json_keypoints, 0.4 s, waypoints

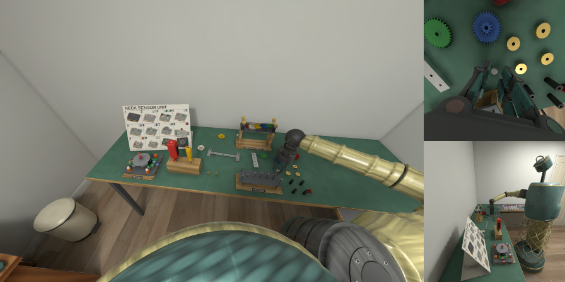R 408 -595 41, -1 0 -100, -95 -32 1, 25. Base. Head -24 44. Camera 125 -35 725, 66 -30 -69, -41 -91 0
{"arm": {"points": [409.0, -595.2, 161.4, 428.7, -588.1, 41.1, 386.3, -602.5, 41.7]}, "base": [0.0, 0.0, 0.000], "head": [-0.426, 0.766]}

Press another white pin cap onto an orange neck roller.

{"arm": {"points": [409.3, -597.2, 138.9, 429.0, -590.1, 18.7, 386.7, -604.5, 19.2]}}
